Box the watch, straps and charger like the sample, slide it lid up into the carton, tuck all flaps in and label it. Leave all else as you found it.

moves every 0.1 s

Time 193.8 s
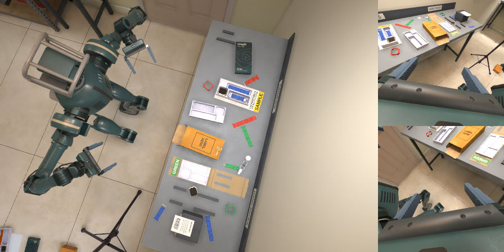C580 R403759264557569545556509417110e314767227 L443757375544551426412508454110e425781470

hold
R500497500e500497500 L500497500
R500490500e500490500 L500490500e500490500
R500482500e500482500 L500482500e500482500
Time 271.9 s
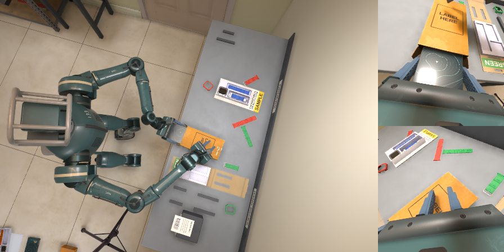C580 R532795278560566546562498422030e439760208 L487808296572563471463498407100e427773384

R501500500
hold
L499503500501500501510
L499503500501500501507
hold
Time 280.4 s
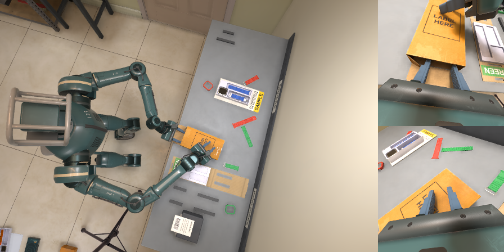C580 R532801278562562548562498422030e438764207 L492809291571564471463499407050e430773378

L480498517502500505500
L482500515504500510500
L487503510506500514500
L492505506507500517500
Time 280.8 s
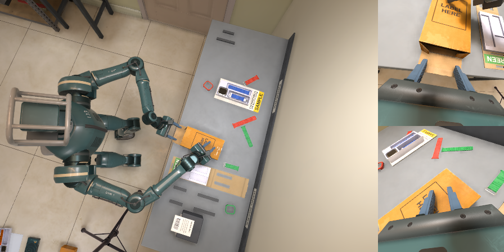C580 R532801278562562547562498422030e438764207 L484808297563573474463499407066e429770383

L494505503507500518500
L494505502507500518500
L494504503508500518500
L494504503508500519500
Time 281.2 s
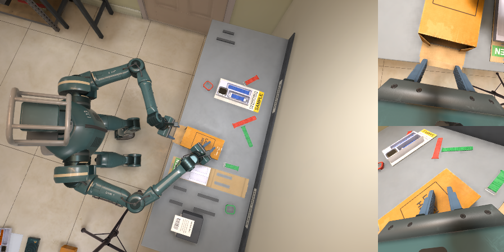C580 R532801278562562547562498422030e438764207 L481810298542589483463499407066e432765377

L494503504507500519500
L494503504507500517500
L496503502504500511500
hold
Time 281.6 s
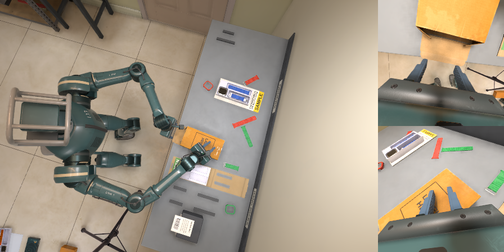C580 R532801278562562547562498422030e438764207 L478810299521597490463499407066e434763371

hold
hold
L499502502504500507500
L496502503506500513500
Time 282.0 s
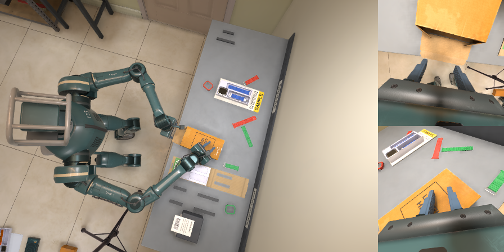C580 R532801278562562547562498422030e438764207 L478811300519598491463498407066e434763369

L495502502506500514500
L496502502504500511500
L498501501503500507500
hold
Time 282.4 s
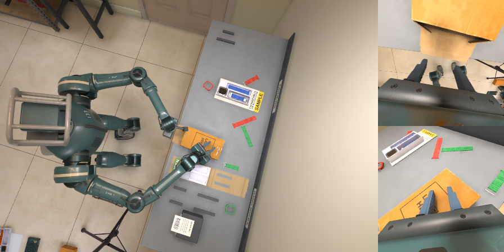C580 R532801278562562547562498422030e438764207 L476811301500600498463499407066e435762363

hold
hold
hold
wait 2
L506507497
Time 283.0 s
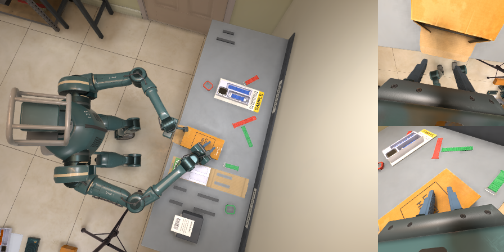C580 R532801278562562547562498422030e438764207 L476811300500600499463499407066e435762363

L510510495499499500500
L509509495
L506504498
L504501498
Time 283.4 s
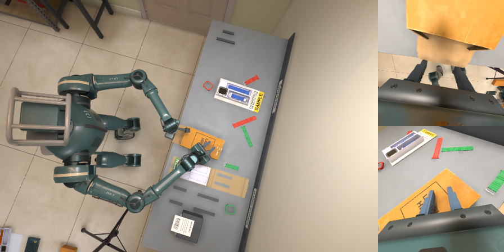C580 R532801278562562547562498422030e438764207 L478813299500600498464498407066e436763361

L504500498
L503499499500498500500
L502497499500497500500
L502497499497496501500
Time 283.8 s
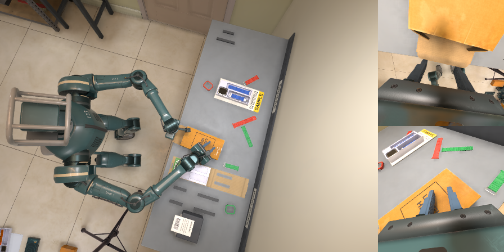C580 R532801278562562547562498422030e438764207 L478812299499600498466498406066e436763360

L503497498494497502500
L504498498493499502500
L505498498493502502500
L505498499495503502500
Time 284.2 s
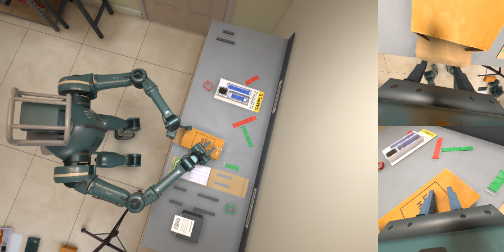C580 R532801278562562547562498422030e438764207 L479811298496599490466489406066e435764362

L506496499497503501500
L507494498
L509491497
L511487496
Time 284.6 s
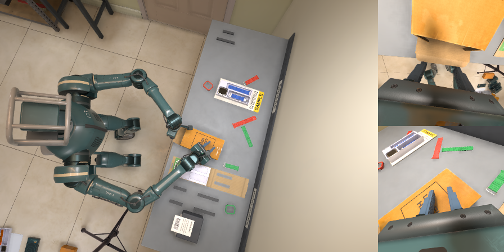C580 R532801278562562547562498422030e438764207 L480809298494599487465486408066e435764362

L512487496
L510491497
L510492497501500499500
L510493497502498499500
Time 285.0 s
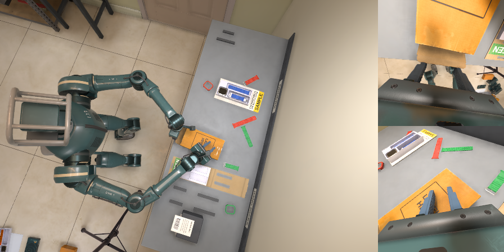C580 R532801278562562547562498422030e438764207 L483805297496599488464487408066e436760358

L508494496503497499500
L503500499
L498507501502500499500
L495511504502501499500
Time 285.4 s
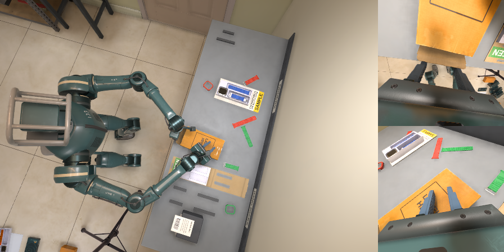C580 R532801278562562547562498422030e438764207 L484805297498600491466491406066e436759356

L494512503502501500500
L493512503502501500500
L494512503502501499500
L494511503503501499500
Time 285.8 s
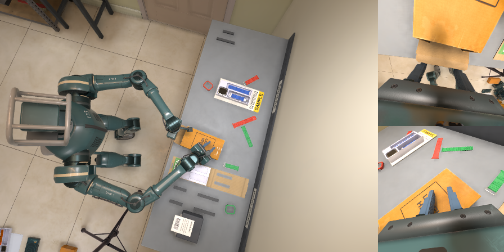C580 R532801278562562547562498422030e438764207 L480809298499600494464494407066e436761359

L494511503
L494511503502500500500
L495510503502500500500
L501502499501499500500
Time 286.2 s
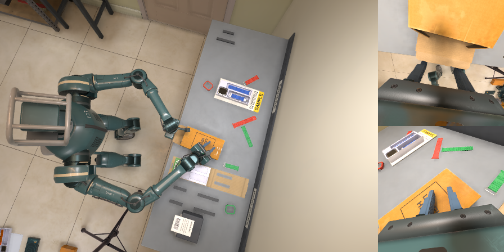C580 R532801278562562547562498422030e438764207 L478813299499600497465497407066e436763361

L509493496500497500500
L514487494500496500500
L516486494499495501500
L518488493499495501500
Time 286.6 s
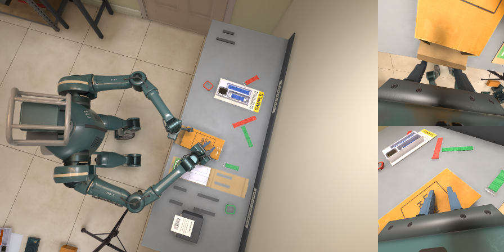C580 R532801278562562547562498422030e438764207 L482807297499600496470496405066e436760357

L517487494499495501500
L515487494499495500500
L513487495499496500500
L509492496500497500500
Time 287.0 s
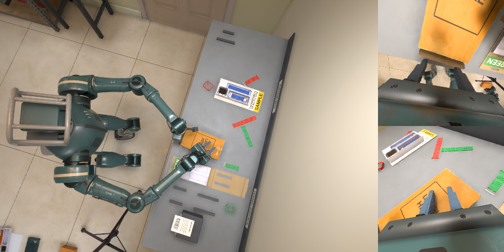C580 R532801278562562547562498422030e438764207 L488801295498600495476495403066e436756350

hold
L502501500500500500500
hold
hold
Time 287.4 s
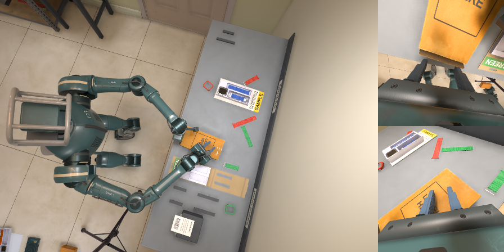C580 R532801278562562547562498422030e438764207 L488801295499600495476495403066e436756349

hold
L507501497500498500500
L512500496500496500500
L512499496
